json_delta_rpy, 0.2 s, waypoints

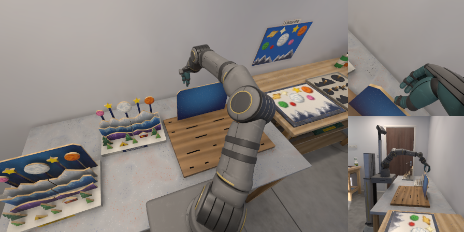R 618 -127 263, -8 0 -100, 100 0 -8, 17, tips 13 25 105, 18 54 106, 3 55 106. Base. Head -18 49. Camera 14 134 760, 62 -20 -75, -31 -95 0

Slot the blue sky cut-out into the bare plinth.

{"arm": {"position": {"x": -3.3, "y": -62.9, "z": -2.3}, "rotation": {"roll": 0.1, "pitch": 0.7, "yaw": 0.4}, "thumb": {"thumb_x": 0.1, "thumb_y": -0.1, "thumb_z": 0.0}, "index": {"index_x": 0.0, "index_y": -0.1, "index_z": 0.0}, "middle": {"middle_x": 0.0, "middle_y": 0.1, "middle_z": 0.0}}, "base": {"forward": 0.0, "left": -0.1, "turn_left": 0.0}}
